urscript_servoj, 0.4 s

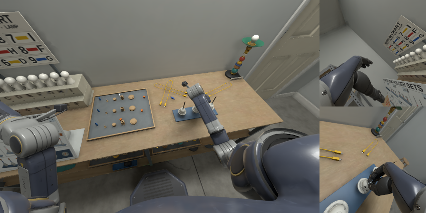R joints 45 30 -53 88 -12 -95 71, 504 -360 102, 0 0 -100, 38 -92 1, 0, tips 15 40 124, 24 53 125, 6 54 125, -10 41 57, -22 41 51. L joints 82 28 -72 134 -39 -82 33, 398 458 392, 34 71 -62, -45 -46 -77, 96, tips 15 12 123, 21 -106 124, 4 -106 125, -13 -107 122, -28 -104 102. Torso joints 608. Base. Head -11 54. Camera 105 -14 710, 58 -12 -81, -20 -98 0
servoj([0.7900, 0.5186, -0.9224, 1.5319, -0.2147, -1.6572, 1.2442]) # right
rq_move(255) # right
set_thumb([0.015, 0.040, 0.124]) # right
set_index([0.024, 0.053, 0.125]) # right
set_middle([0.006, 0.054, 0.125]) # right
set_ring([-0.010, 0.041, 0.057]) # right
set_little([-0.022, 0.041, 0.051]) # right
servoj([1.4239, 0.4858, -1.2618, 2.3461, -0.6837, -1.4366, 0.5822]) # left
rq_move(0) # left
set_thumb([0.015, 0.012, 0.123]) # left
set_index([0.021, -0.106, 0.124]) # left
set_middle([0.004, -0.106, 0.125]) # left
set_ring([-0.013, -0.107, 0.122]) # left
set_little([-0.028, -0.104, 0.102]) # left
set_torso([0.608])
set_base([0.000, 0.000, 0.0000])
set_head([-0.1974, 0.9361])

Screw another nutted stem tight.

servoj([0.8242, 0.5020, -0.9351, 1.5581, -0.2029, -1.6176, 1.1741]) # right
set_thumb([0.016, 0.038, 0.124]) # right
set_index([0.024, 0.057, 0.125]) # right
set_middle([0.006, 0.057, 0.124]) # right
set_ring([-0.010, 0.041, 0.062]) # right
set_little([-0.021, 0.040, 0.054]) # right
servoj([1.4258, 0.4844, -1.2627, 2.3468, -0.6838, -1.4356, 0.5818]) # left
set_base([0.000, 0.000, -0.0001])
